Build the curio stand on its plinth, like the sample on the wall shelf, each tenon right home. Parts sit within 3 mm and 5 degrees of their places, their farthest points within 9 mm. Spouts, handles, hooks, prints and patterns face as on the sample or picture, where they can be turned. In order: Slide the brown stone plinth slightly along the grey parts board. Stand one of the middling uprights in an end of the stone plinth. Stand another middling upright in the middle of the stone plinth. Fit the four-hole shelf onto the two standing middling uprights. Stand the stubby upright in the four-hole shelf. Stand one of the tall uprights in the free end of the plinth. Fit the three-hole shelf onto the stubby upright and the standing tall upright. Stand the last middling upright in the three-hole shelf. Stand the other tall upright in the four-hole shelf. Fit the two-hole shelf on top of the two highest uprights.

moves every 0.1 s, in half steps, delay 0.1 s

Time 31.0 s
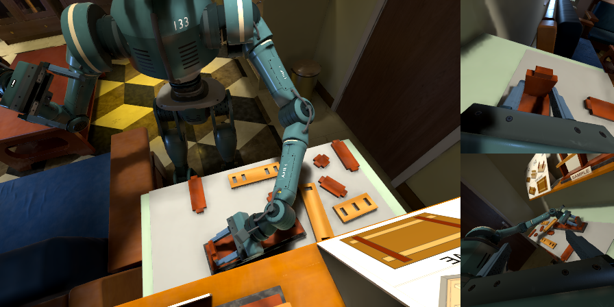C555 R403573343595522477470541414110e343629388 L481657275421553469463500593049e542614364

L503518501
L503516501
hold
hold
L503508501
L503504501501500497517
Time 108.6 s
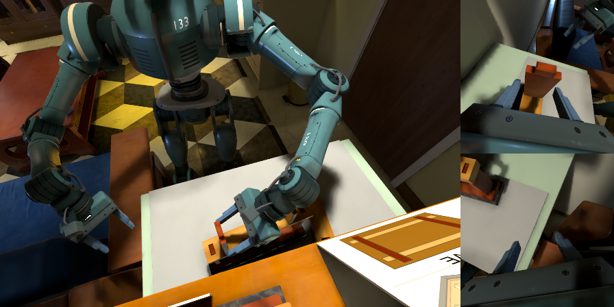C555 R414641283534589470435500424070e349611354 L489627279428563471463500593066e558591363

L520436512502488495500
L529422519504484494500
L536420531504480494500e542446535
L542428546504476494512
L548448563505472491500
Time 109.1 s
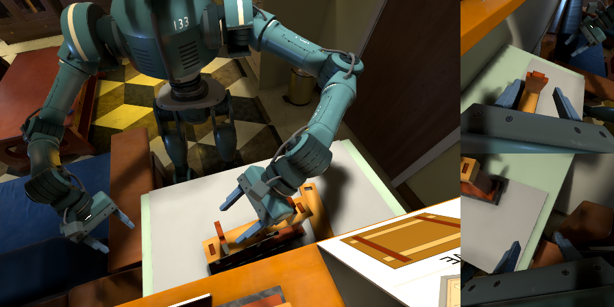C555 R414641283534589470435500424070e349611354 L496607284436568463449500586066e568578372

L551472577507470491500
L555494581508470493500
L557506581510468492500
L560512571510468492500
L561514558510468494500
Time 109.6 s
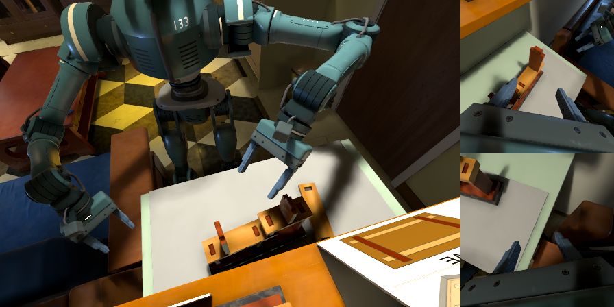C555 R414641283534589470435500424070e349611354 L511603306455575451426500567078e579572394

L562516544512466493500
L563514534512466493500
L564516522510468494500
L567518512510468494500
L567518502511466496500
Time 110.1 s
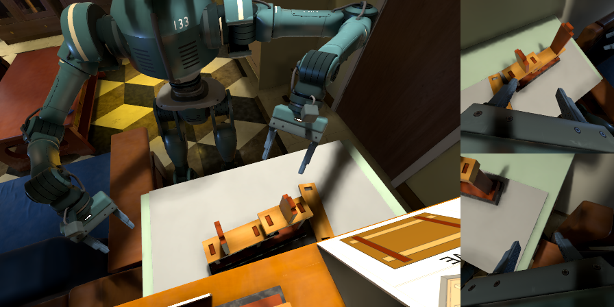C555 R414641283534589470435500424070e349611354 L529607316476582448409499541078e582571407

L570518492512466497500
L573520482514468497500
L571526474514468497500
L567540469512468497500
L562558471510470498500
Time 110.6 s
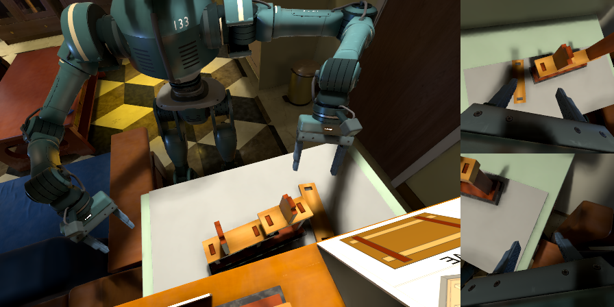C555 R414641283534589470434500424070e349611354 L548613312494589454400498510078e581572404

L549574477507476497500
L534584482506484498500
L522588489504488499500e497512486
L515588494502492499500e497510486
L509588496500494500500
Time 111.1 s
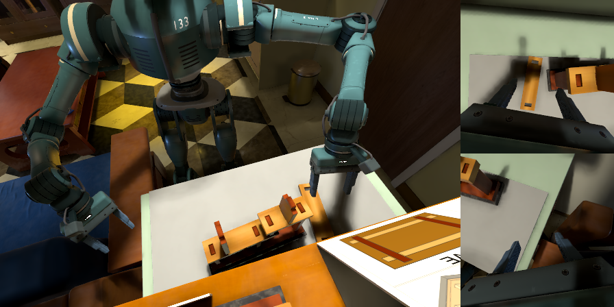C555 R414641283534589470434499424070e349611354 L559635307503591460400499491078e580576399

L506586498500496500500
L502582499502498499500
L500574500502498499500
L501560502500498500500
L500540500
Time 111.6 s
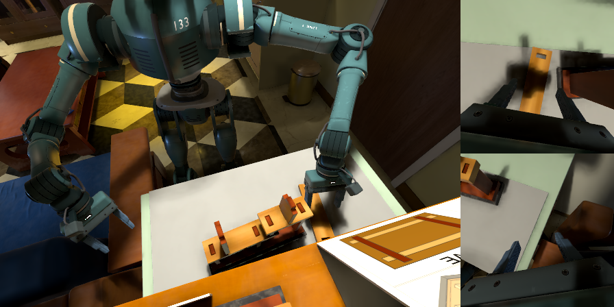C555 R414641283534589470435500424070e349611354 L560658306504592461401499488078e578582394

L500520500
hold
hold
hold
L500516500
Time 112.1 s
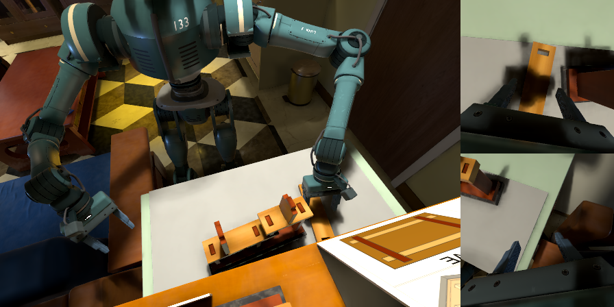C555 R414641283534589470435500424070e349611354 L561662306504592461401499488078e578583394

L500534500
L500540500
L500532500
L498518501
hold
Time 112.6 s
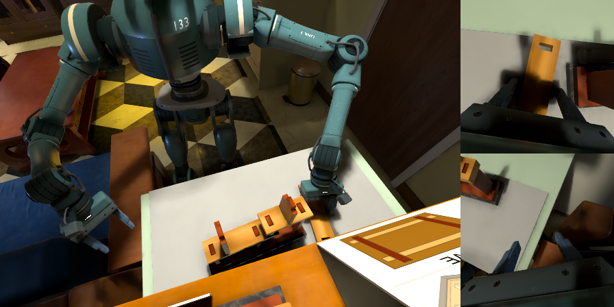C555 R414641283534589470434500424070e349611354 L560670306504592461401499488078e577586392

hold
L500500500500500500460
L500500500500500500460
L500500500500500500460
L500500500500500500460
L500500500500500500460
